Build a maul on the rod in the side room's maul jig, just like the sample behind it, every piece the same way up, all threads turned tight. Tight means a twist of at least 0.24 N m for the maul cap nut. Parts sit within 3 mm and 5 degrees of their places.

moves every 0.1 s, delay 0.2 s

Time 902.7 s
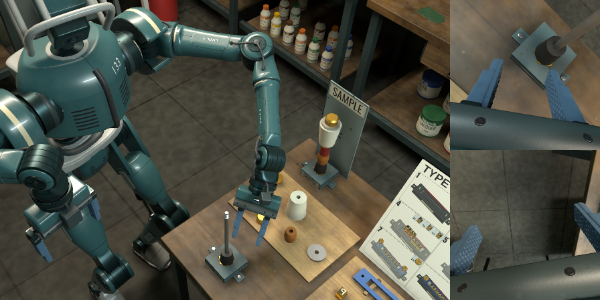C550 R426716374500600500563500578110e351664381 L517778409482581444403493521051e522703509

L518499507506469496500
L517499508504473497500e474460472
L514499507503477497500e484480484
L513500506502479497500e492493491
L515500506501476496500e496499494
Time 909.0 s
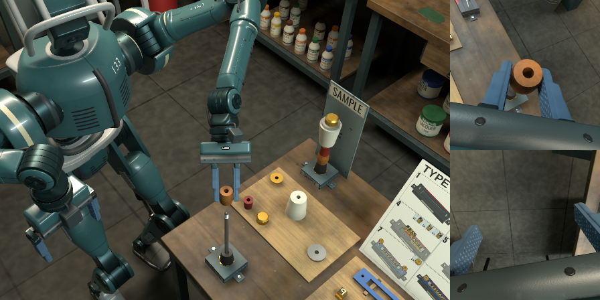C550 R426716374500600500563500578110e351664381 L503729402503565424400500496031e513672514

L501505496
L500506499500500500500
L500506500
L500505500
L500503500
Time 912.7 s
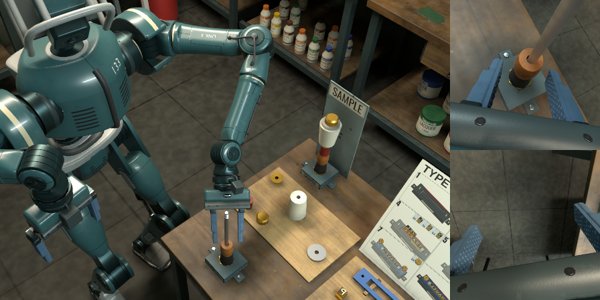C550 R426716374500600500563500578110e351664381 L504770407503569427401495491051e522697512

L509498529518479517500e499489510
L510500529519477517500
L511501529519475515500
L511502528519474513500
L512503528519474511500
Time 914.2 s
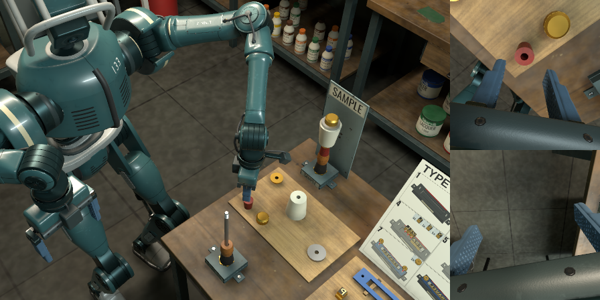C550 R426716374500600500563500578110e351664381 L518774444500600501477500403045e519687512

L501505500
L501512500500499500500e503511500
L502519500e505519500
L502523500
L501523500
L500519500
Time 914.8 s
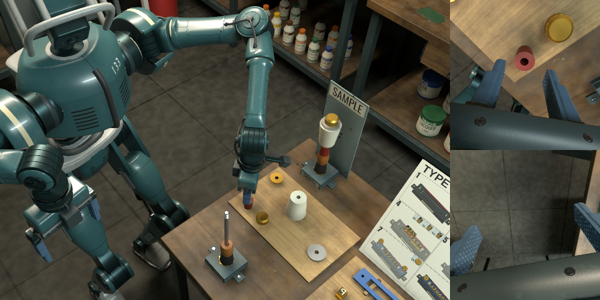C550 R426716374500600500563500578110e351664381 L519780444500600501478501402045e521693511

L501513500
L501508501
L500503500
hold
hold
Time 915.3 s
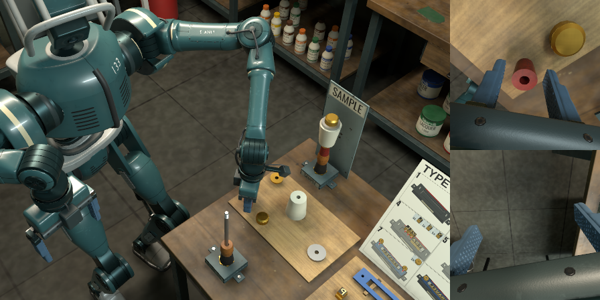C550 R426716374500600500563500578110e351664381 L519788444500600501478501402045e521696510

L500500500
L500500500500500500460
L500500500500500500460
L500500500500500500460
L500500500500500500467
hold
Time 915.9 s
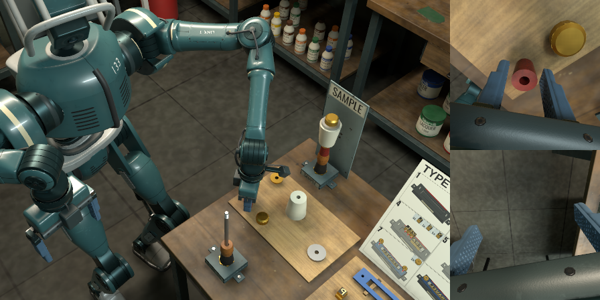C550 R426716374500600500563500578110e351664381 L519788444500600501478500402028e521696510

hold
R499500501 L500499500
R496501505501503499500 L500495500499500500500
R491503511503507497500 L499488500498499500500
R482506522507514493500 L497476499493498503500
R476508530512521489500 L495468497487496505500
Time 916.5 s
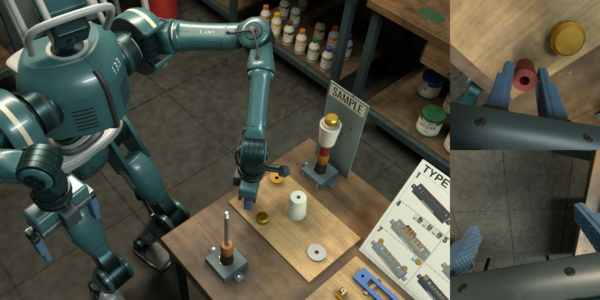C550 R425716375501600501566498575110e348666381 L519787444500600500478500402026e521695511

R478511531514524489500 L495467496484494507500
R482513528515524491500 L494471496483494508500
R486514525517524491460 L495473496481494509500
R493518521519524492460 L495471496480494510500
R500524517521525493460e503594495 L494469495480493511500
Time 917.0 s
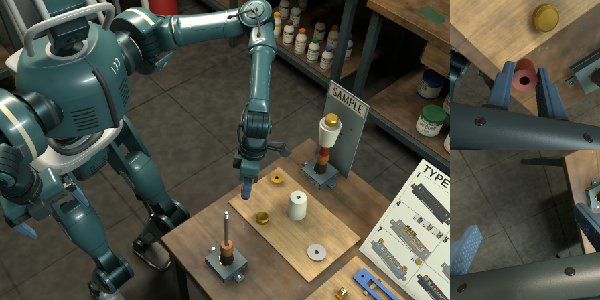C550 R414721390523595519587471540110e328696378 L516771442490596473488472405026e523693531

R507528513524526493460e502584509 L494467494478493512500
R519530506529528494460 L494462493475493515500
R533527501534529495466 L495457492473493517500
R545519498537527496500 L497455490472494518500
R552508497539524497500 L498454489472494519500
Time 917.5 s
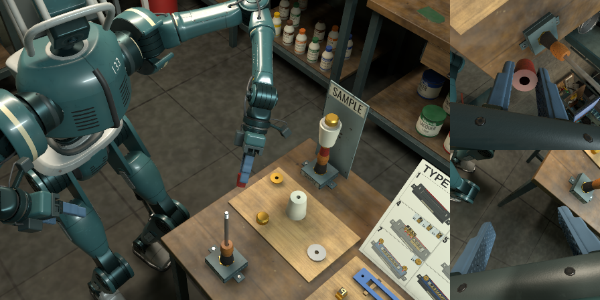C550 R419735397551575541586455476066e329736383 L513752439476571434511435425026e520701552

R555497498541522499500e515499488 L501454487473495520500
R555489499542519500500e526511487 L504456485473497520500
R556483499544515501500e536527490 L507457482472498521500
R555478501545511501500 L510459480472499521500
R553475503545508502500 L513462478473501521500
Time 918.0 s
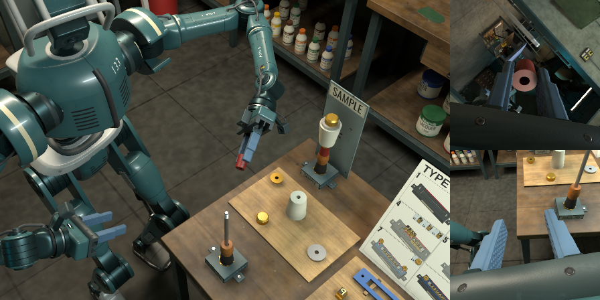C550 R447736397573535559563496423046e340743378 L513727432467519408545417467026e519717557

R552473504543505502500 L515466476473502520500
R552472504536502501500 L515472475474502519500
R552472505526500501500 L514479478479502516500
R553472507515500501500 L509486484485501511500
R553473508506501500500 L505492490491501506500
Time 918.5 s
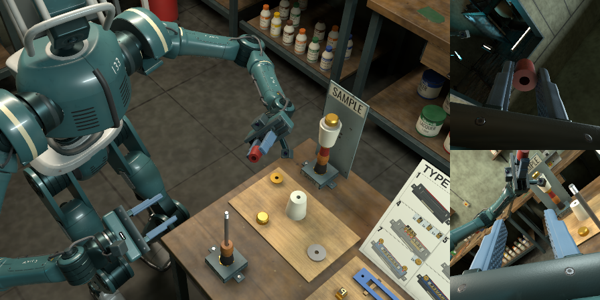C550 R476723399578491561555555438046e368757378 L520710420468462413573432503026e517741538

R553475510
R552477512 L500499499499500501500
R547481514
R538487512
R525493508
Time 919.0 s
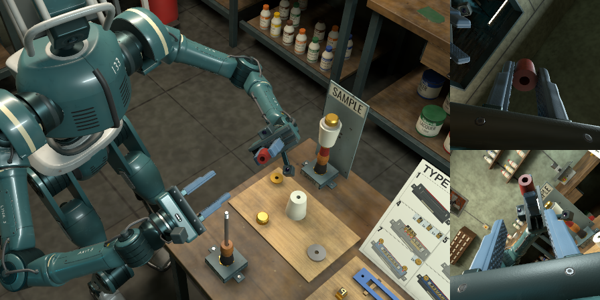C550 R505710406578485560555561444046e397750377 L522707417471450418578439510026e516745533

R514497505
R506499502
R502499500500500500500
R500500499
hold
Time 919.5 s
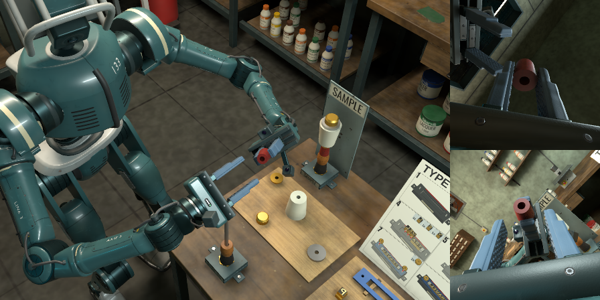C550 R514707410579485560555561443046e404748379 L522707416471450418578439510026e516745533

R501500500
R503499503
R507498508
R512496512499500500500
R516496515
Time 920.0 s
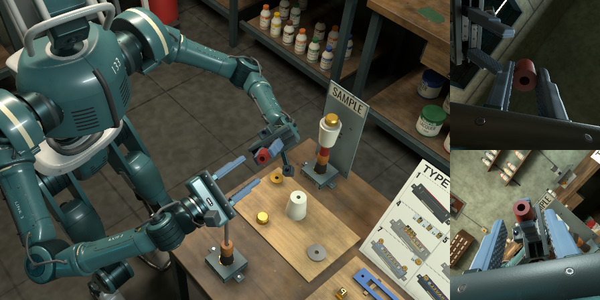C550 R516707411579485560555561443046e405747379 L522707416471450418578439510026e516745533

R516496513
R513498511500499501500
R508498507
R505499504
hold
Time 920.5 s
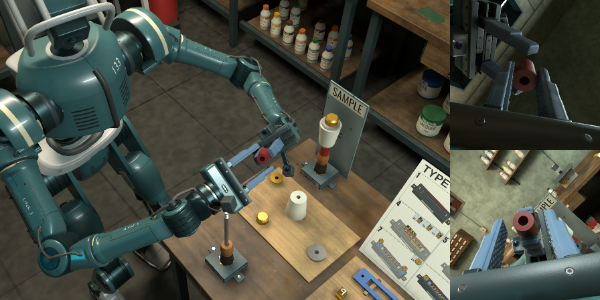C550 R523705417578486561555561443046e413744381 L522707416471450418578439510026e516745533

R501500501
R500500500500500500460
R500500500500500500460
R500500500500500500461
hold
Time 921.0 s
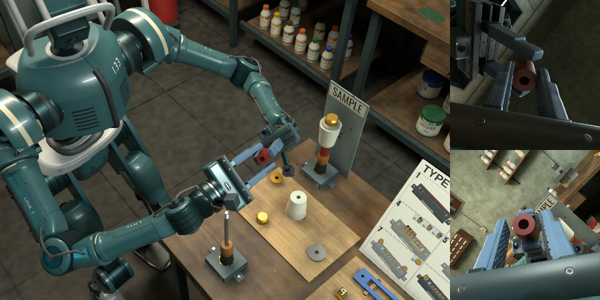C550 R524705418578486561555561443030e413744382 L522707416471450418578439510026e516745533

hold
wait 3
L500500500500500500520
hold
hold
hold
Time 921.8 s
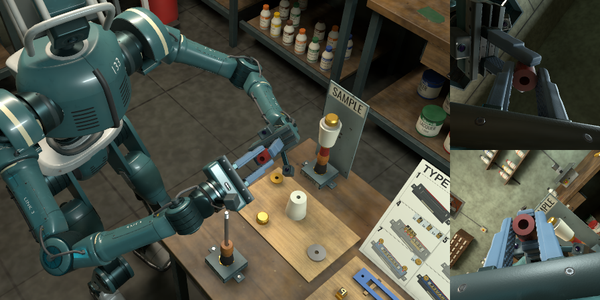C550 R524705418578486561555561443025e413744382 L522707416471450418578439510033e516745533

hold
hold
L500501501
L501503504
R499501499 L502505510501500499500
R496502498498501500500 L503507520501498496500
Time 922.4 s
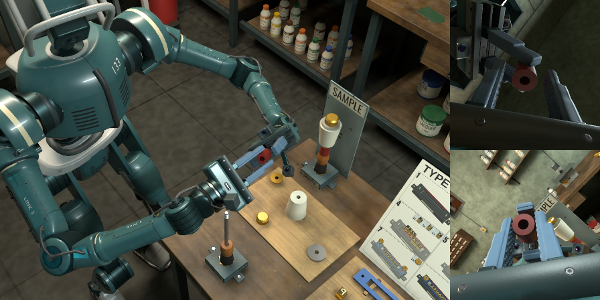C550 R524705418578486561555561443025e413744382 L522707417471450418578439510046e516745533

R490505497496501501500 L501508529502496490510
R483510495490501503500 L497508538505493481500
R478514491484501505500 L493507543508490472500
R474516488477501506500 L492511545510488464500
R473518485473501508500 L494517544510489458500
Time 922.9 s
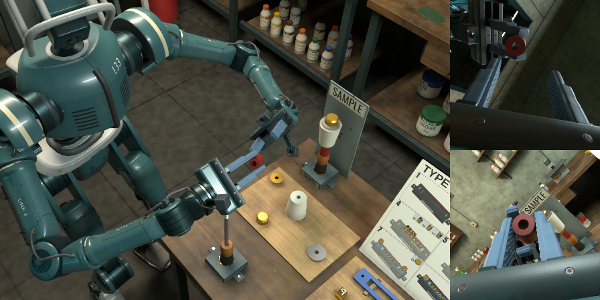C550 R517709415579498561552554434025e406741376 L522711434469465412558419512056e515738554

R473518481471500509500 L499525542510493455500
R474518479471498509500 L504533538511496455500
R474518477471496510500 L508541533512499455500
R476517477473495510500 L511545527512504455500
R480516478476494509500 L515549522512508455500
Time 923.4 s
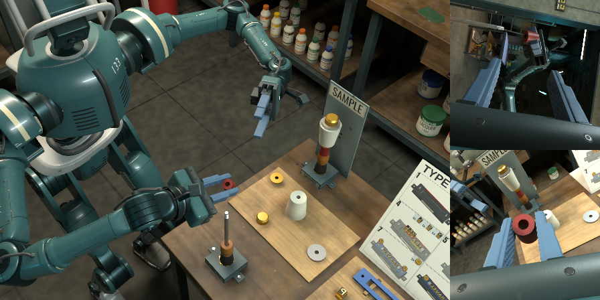C550 R502719405575541552548521414025e393727366 L522726456470511405479402496056e507720577

R485516482481495508500 L518551518512511457500
R491512487487497506500 L519553514513514458500
R495507492493498503500 L519552511514517460500
L520552509514520461500e510509485
L519550507515522464500e511510482
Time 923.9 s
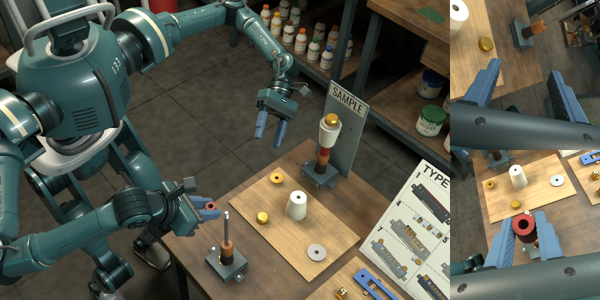C550 R495725396565564541553500415025e391720364 L532754466476555420413451492056e507721576

L517545504514521470500e511510481
L514537502511517477500e509510483
L509525501508512485500
R500500500 L505514500505507492500
R500500500
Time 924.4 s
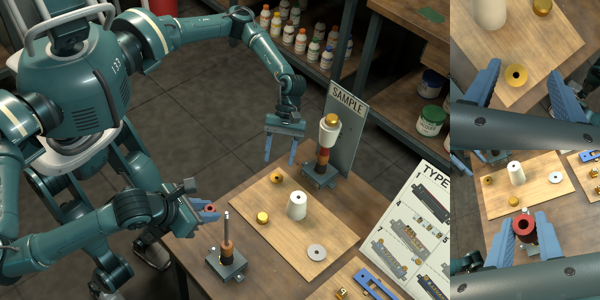C550 R495726396565564541553500415025e391720364 L540776468486581442402498520056e512726567

L500501500500500499500
hold
hold
R503501502
R507502505
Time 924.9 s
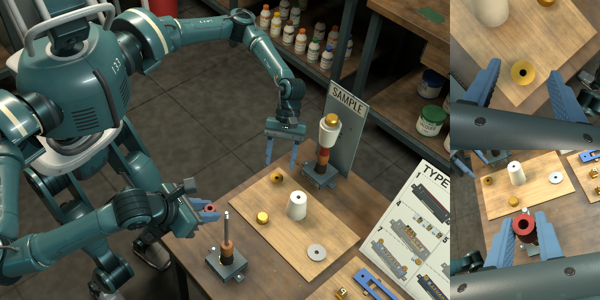C550 R495726396565564541553500415025e391720364 L540777468488582444403501522056e513726566

R513504509
R517505512499500501500
R516506511
R512507509
R507507505
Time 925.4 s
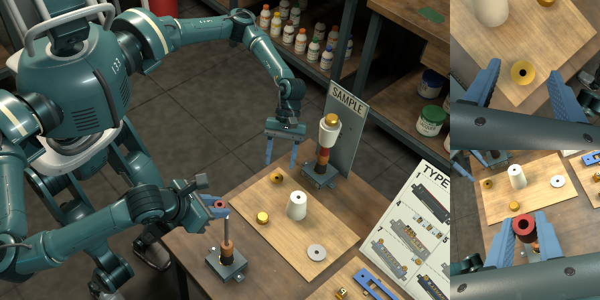C550 R502728401564565540553500415025e398720366 L540777468488582444403501522056e513726566

R503506502
R501506500
R500506500
R500505500
R500503500
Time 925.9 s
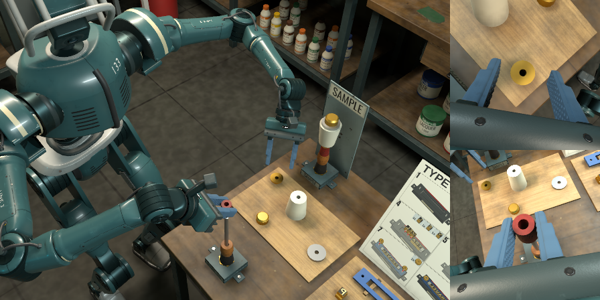C550 R504732402564565540553500415025e399722367 L540777468488582444403501522056e513726566

hold
hold
hold
R500508500
R500518500
R500532499
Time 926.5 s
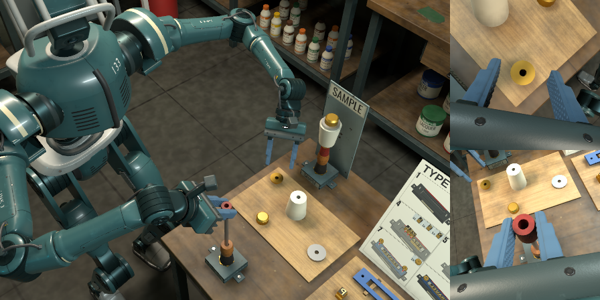C550 R504733402565565540553499415025e399723367 L540777468488582444403501522056e513726566

R500542499
R500548500
R500548500
R500542499
R500533499
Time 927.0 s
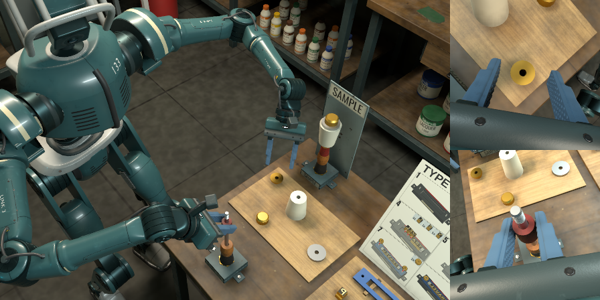C550 R504753402564565540553500415025e395734368 L540777468488582444403501522056e513726566

R500521500
R501511500
hold
hold
L500501500
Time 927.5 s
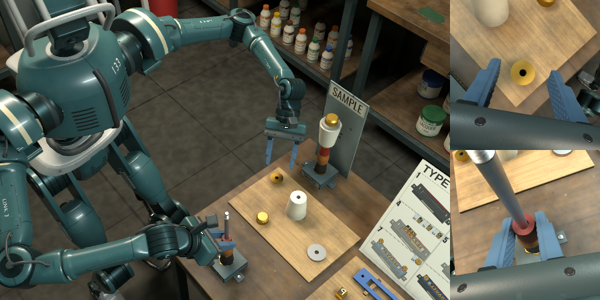C550 R504766402565565540553499415025e394738370 L540777468488582444403501522056e513726566

hold
R500501499500500500521 L500501500
L500505499
R500500500 L499511499
R497497499 L499518498
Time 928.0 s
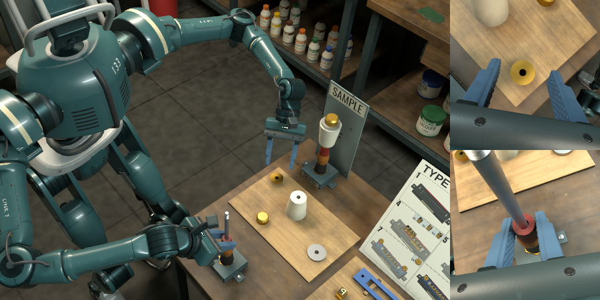C550 R504766402564565540553500415034e394738370 L540777468488582444403501522056e513726566

R494493496 L499523496
R487489490 L499522496
R480487485 L499518496
R473487478 L499512497
R468489471 L499508498
